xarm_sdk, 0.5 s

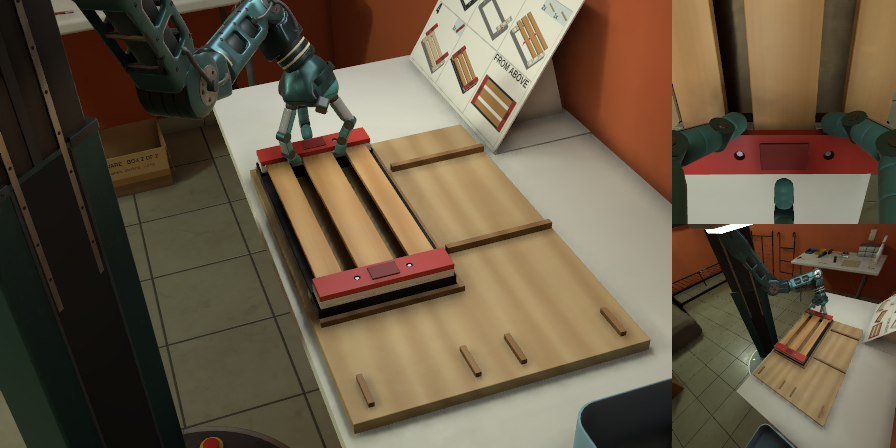R 96 424 867, 1 -1 -100, -98 -21 -1, 73, tips 0 -44 153, 38 22 152, -40 23 152. Base. Camera 700 -623 1590, -39 70 -59, 90 43 -7
arm.set_servo_cartesian([96.3, 423.6, 866.6, -179.7, -0.6, -77.6])
arm.set_gripper_position(420)
arm.move_thumb(0.0, -44.4, 152.6)
arm.move_index(38.5, 22.2, 152.5)
arm.move_middle(-39.5, 22.8, 152.0)
base.move(0.0, 0.0, 0.0)

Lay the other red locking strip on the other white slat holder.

arm.set_servo_cartesian([95.6, 424.1, 867.0, -179.9, -0.4, -77.5])
arm.set_gripper_position(395)
arm.move_thumb(0.0, -42.3, 152.4)
arm.move_index(36.0, 21.5, 153.2)
arm.move_middle(-38.5, 21.9, 153.0)
base.move(-0.1, 0.0, 0.0)
